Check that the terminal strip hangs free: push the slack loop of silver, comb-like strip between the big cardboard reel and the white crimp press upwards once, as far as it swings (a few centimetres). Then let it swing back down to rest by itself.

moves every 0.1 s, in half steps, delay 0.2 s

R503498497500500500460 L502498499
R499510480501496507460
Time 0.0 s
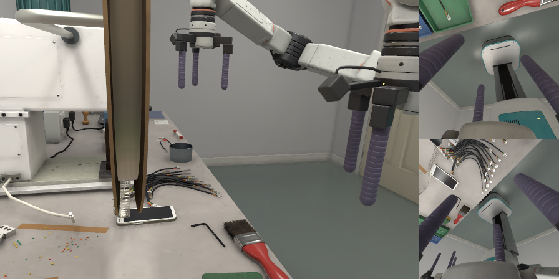C514 R496523459500600500473500596116e571494513 L560542341500600500473500596116e614460260

R491528450500488516460
R486544428501484523460
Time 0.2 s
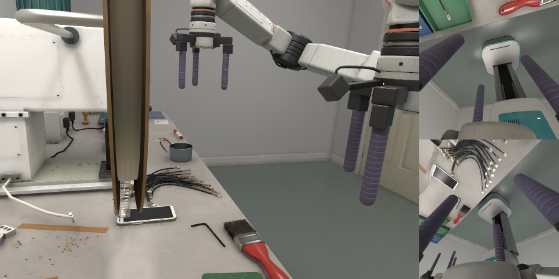C514 R496523458499600500473500596107e571494513 L560542341500600500473500596116e614460260

R484550416499484524460 L503500497
R481552413498482525460
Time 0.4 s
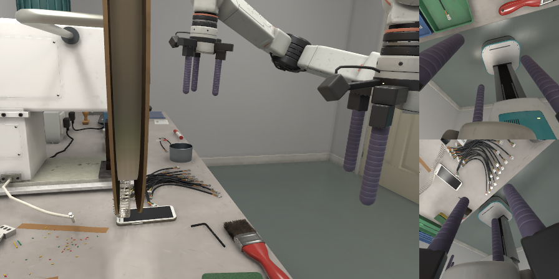C514 R494528452493600500468498595070e570495513 L560542341500600500473500596116e614460261

R481552416498482525466
R484544429500486521500e478528487
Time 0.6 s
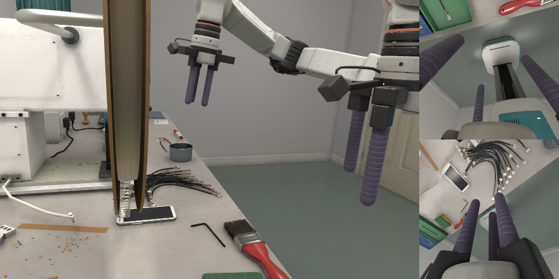C514 R492534442483599499462494592029e568498512 L560543341500600500473500596116e614460260

R490530451500490516500e480538488
R493520467499492511500e481542487
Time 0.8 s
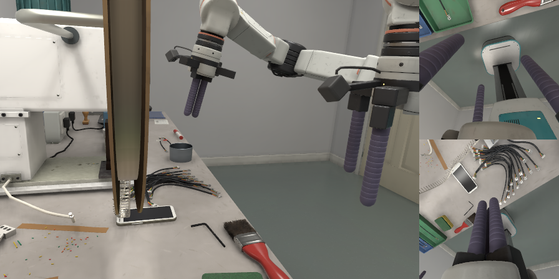C514 R490540434475597498457491590008e566500510 L560543341500600500473500596116e614460260

R494518471498494510500e484544490
R495518470498494510500e484540487
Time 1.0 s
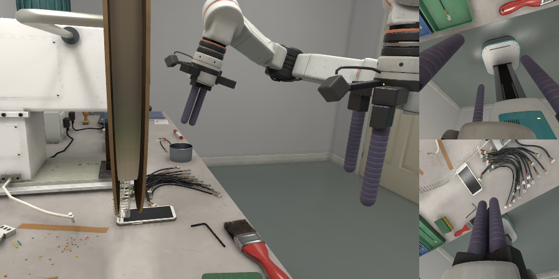C514 R489543429470595497455488588008e564504509 L560543341500600500473500596116e614460261

R494522468499494508500e484542485 Le497504500
R492528462499492511500e480552480 Le497506500
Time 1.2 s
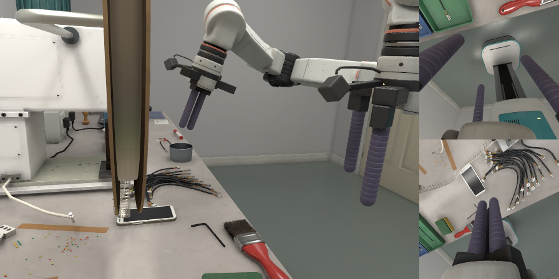C514 R488544426467594496453488587008e562508508 L560542341500600500473500596116e614460260

R488528455500490516500e482552479
R488534452500490516500e482554476
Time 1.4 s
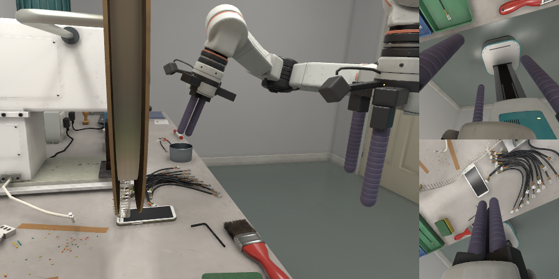C514 R487548422464593495451486586008e561513507 L560543341500600500473500596116e614461260

R484536448500488516500e480562467
R482544439501486520500e483572465
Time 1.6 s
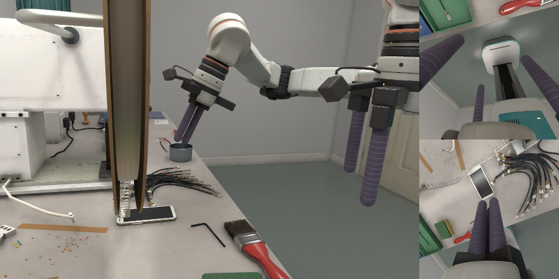C514 R485552417459591493449483584008e559519504 L560543341500600500473500596116e614461260

R479554432501486523500e487576464
R475558427499484524500e492580460
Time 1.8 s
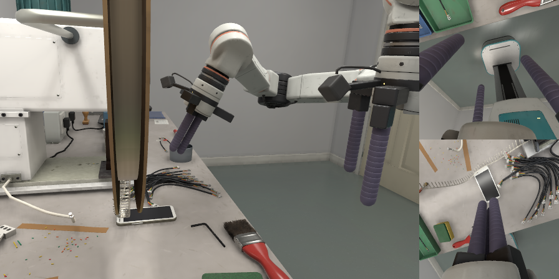C514 R483556411454588491446480582008e557525501 L560542341500600500473500596116e614461260

R474556433499484524500e498576460
R479548444500486521500e503564469
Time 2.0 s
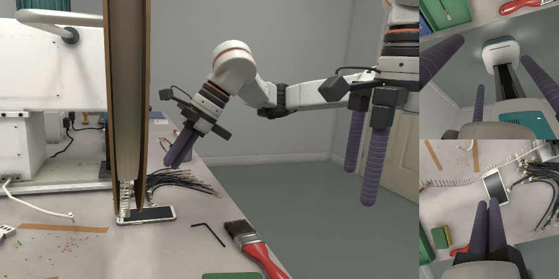C514 R481563403447584488443475578008e555533497 L560543341500600500473500596116e614461260

R485532460499490514500e503544476 L503498500
R494514481499496508500
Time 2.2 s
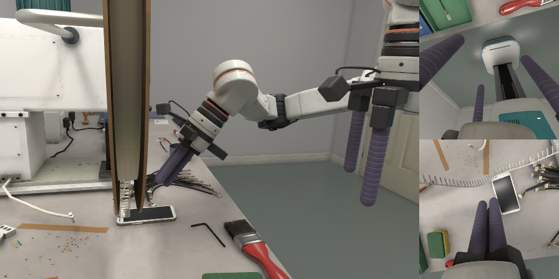C514 R478569396441580485441470575008e555542493 L560543341500600500473500596116e614461260

hold
R503498500500500500500
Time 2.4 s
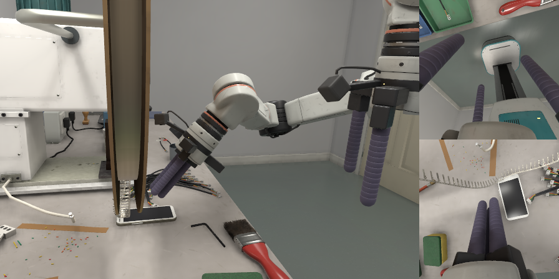C514 R476572393439577483440468573008e555547490 L560542341500600500473500596116e614461260

hold
hold
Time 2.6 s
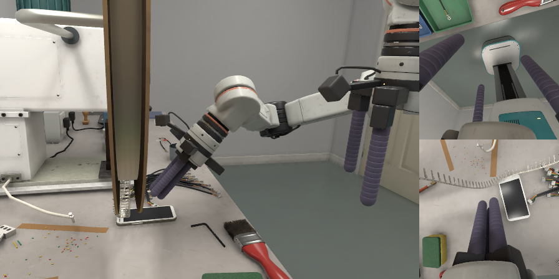C514 R476572393438576483440467573008e556547490 L560542341500600500473500596116e614460260

hold
R503498500
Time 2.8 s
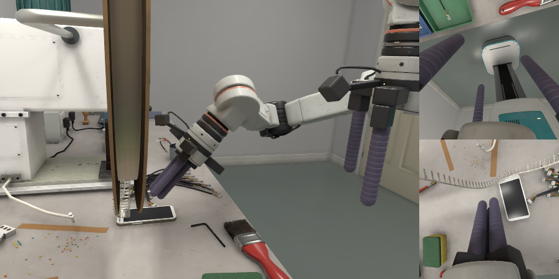C514 R476572393438577483440468573008e556547490 L560543341500600500473500596116e614460260

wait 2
R495532488e503528485
R486566478e507550471
R476570475500500500500e504548468
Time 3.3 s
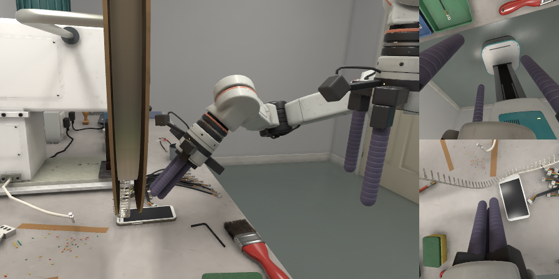C514 R476572393438577483440468573008e556547490 L560542341500600500473500596116e614460260

R470552481e500532469
R470528486
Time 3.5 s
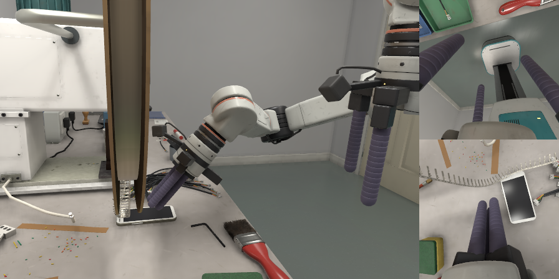C514 R475580390438577483440468573008e556553487 L560542341500600500473500596116e614461260

R474502491
R486486496
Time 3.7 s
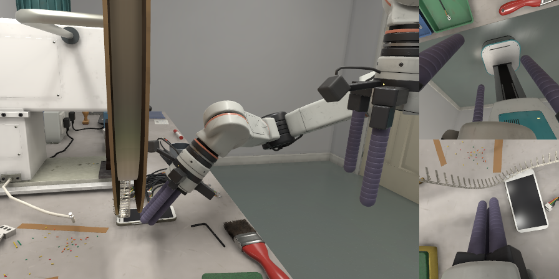C514 R471586388439577483440468573008e556556483 L560543341500600500473500596116e614461260

R496478498
R497470500
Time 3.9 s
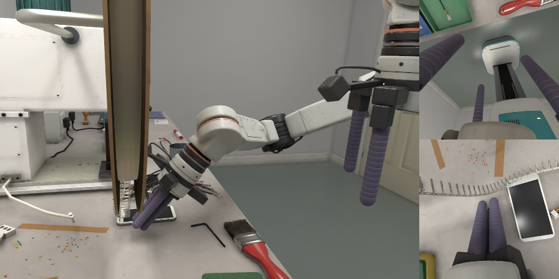C514 R468587387438577483440468573008e555557481 L560542341500600500473500596116e614460260

R496458498
R493454495
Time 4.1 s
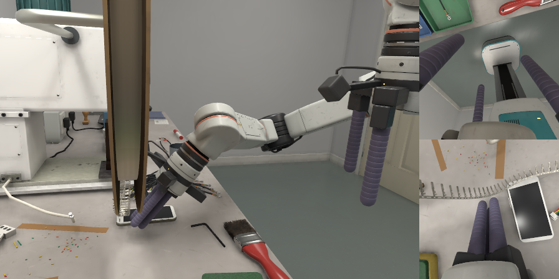C514 R468586387439578483439469573008e555556481 L560543341500600500473500596116e614460260

R493468495
R497488497
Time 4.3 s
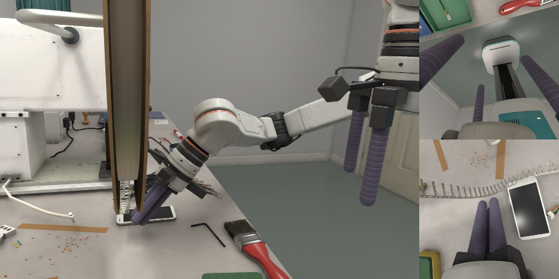C514 R468585387440578483439469573008e554554481 L560543341500600500473500596116e614461260

R499494498
hold
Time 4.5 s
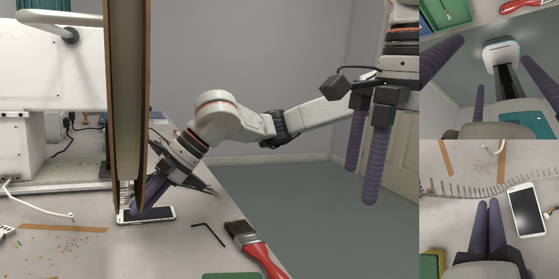C514 R467579386438577483440468573008e553553480 L560542341500600500473500596116e614460260

hold
hold
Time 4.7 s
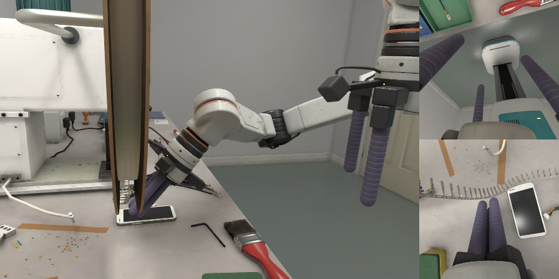C514 R467579386439577483440468573008e553553480 L560542341500600500473500596116e614461260

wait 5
R503494500
R514496504
R532494510
R552484518
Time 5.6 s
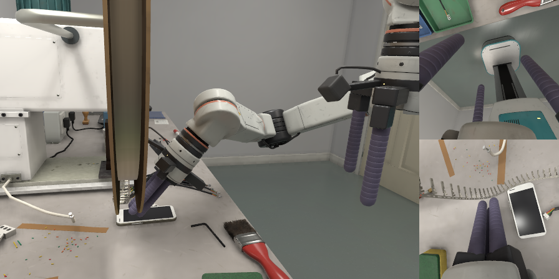C514 R467579386439577483440468573008e553553480 L560543341500600500473500596116e614460260

R567470527500500500540
R570450530499500498540
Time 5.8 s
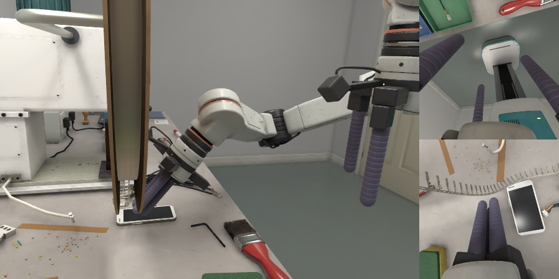C514 R470579387438577483440468573008e554553483 L560543341500600500473500596116e614460260

R561436529500500497540
R550436525502500499540
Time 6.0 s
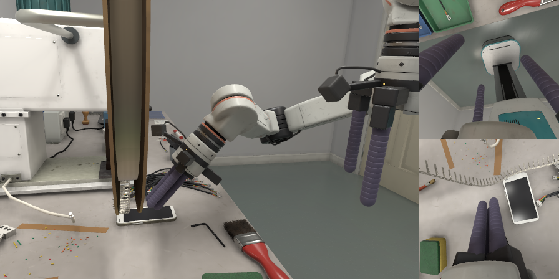C514 R477576390438576483440468573008e556551488 L560542341500600500473500596116e614460260

R537444519502500499540
R519466510502500499540
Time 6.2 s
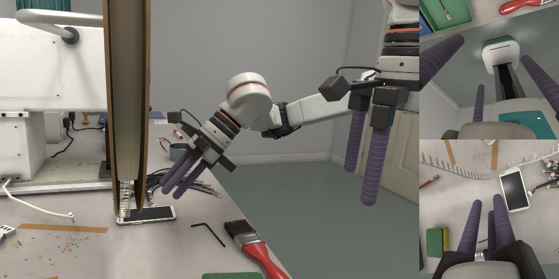C514 R484569393438577482440468573041e557547492 L560542341500600500473500596116e614461260

R508488504500500500540
R503498500500500500520
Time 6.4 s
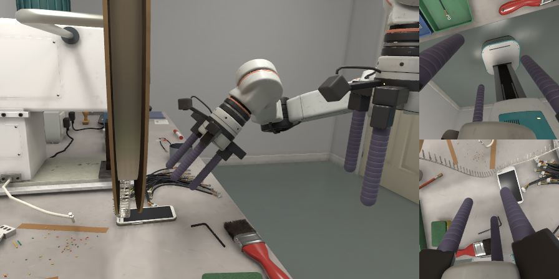C514 R488563396438577483440468573071e558544495 L560542341500600500473500596116e614461260

hold
R502498499
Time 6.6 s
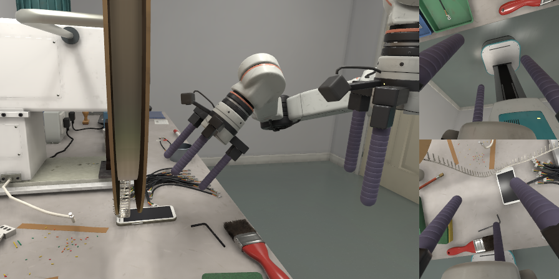C514 R489561396438577483440468573111e558543495 L560543341500600500473500596116e614461260

hold
R503496497
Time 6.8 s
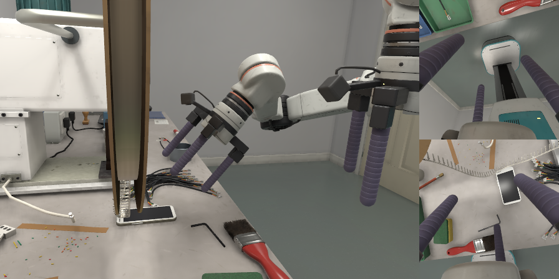C514 R489562396438577483440468573116e558543495 L560543341500600500473500596116e614461260

hold
hold
hold
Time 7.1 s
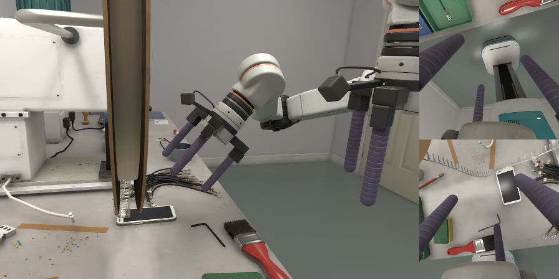C514 R489561396438577483440468573116e558543495 L560542341500600500473500596116e614460260

hold
hold
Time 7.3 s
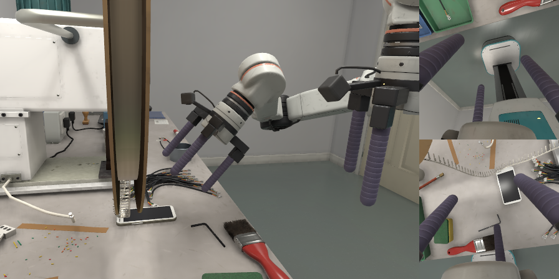C514 R489561396438577483440468573116e558543495 L560543341500600500473500596116e614460260

hold
hold
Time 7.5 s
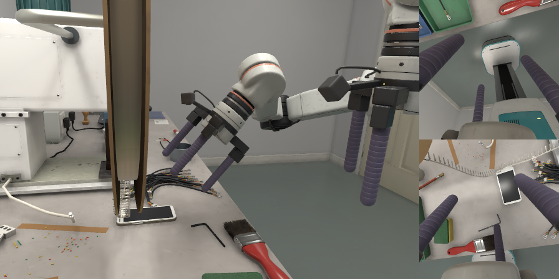C514 R489561396438577483440468573116e558543495 L560542341500600500473500596116e614460260

hold
hold
